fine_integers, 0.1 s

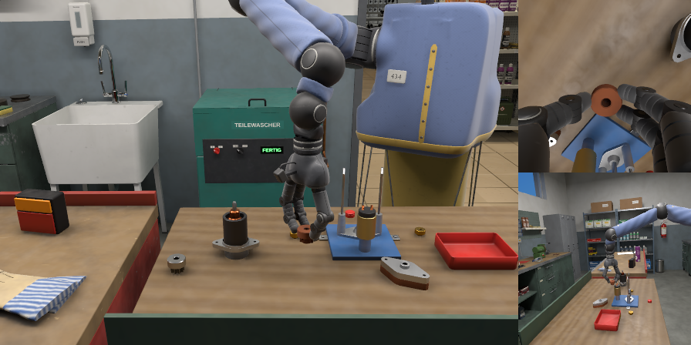R 861 -2 105, -1 0 -100, -40 -92 0, 30, tips 0 -27 176, 15 25 178, -15 26 178. Base. Camera 1693 438 578, -78 -53 -34, -56 83 -2
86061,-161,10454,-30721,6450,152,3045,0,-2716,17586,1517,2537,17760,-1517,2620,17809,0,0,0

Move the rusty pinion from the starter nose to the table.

87094,-459,6655,-30696,6459,-8,1547,0,-405,16674,1517,837,17180,-1517,802,17206,2,5,4
